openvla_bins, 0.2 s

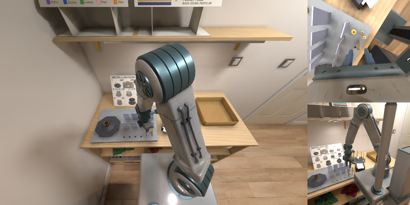R -55 178 711, 0 66 75, 53 64 -56, 34. Base. Head -1 49. Camera 811, 0 -66 -75

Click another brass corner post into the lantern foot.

128 133 132 128 128 128 79 128 128 128 128 128
